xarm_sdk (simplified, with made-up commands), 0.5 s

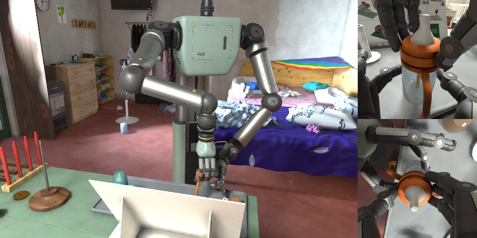R 418 -134 114, 0 0 -100, 99 -17 0, 53, tips 0 -40 145, 23 20 146, 0 31 146, -23 23 146. L 412 -127 66, 61 -77 -18, -78 -62 0, 51, tips 0 39 145, 23 -82 144, 0 -30 146, -23 -88 141. Base. Camera 1285 -505 645, -91 27 -31, 28 96 1
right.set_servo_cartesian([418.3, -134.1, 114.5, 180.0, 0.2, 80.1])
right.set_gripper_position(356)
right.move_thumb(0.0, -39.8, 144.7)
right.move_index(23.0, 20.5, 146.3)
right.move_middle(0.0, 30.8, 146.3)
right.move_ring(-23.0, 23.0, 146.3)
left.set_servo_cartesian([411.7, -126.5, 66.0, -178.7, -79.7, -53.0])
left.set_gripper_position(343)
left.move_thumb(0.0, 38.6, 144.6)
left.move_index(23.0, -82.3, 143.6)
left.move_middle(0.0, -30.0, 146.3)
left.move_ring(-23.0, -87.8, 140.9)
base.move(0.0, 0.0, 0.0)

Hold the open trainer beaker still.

right.set_servo_cartesian([418.4, -133.9, 113.3, 180.1, 0.2, 83.3])
right.set_gripper_position(401)
right.move_thumb(0.0, -44.7, 144.7)
right.move_index(23.0, 25.6, 146.3)
right.move_middle(0.0, 35.2, 146.3)
right.move_ring(-23.0, 27.7, 146.4)
left.set_servo_cartesian([411.7, -126.0, 66.2, -178.9, -79.7, -52.7])
left.set_gripper_position(244)
left.move_thumb(0.0, 20.3, 140.9)
left.move_index(23.0, -82.0, 143.9)
left.move_middle(0.0, -4.2, 138.2)
left.move_ring(-23.0, -88.9, 140.4)
base.move(0.1, 0.1, 0.0)
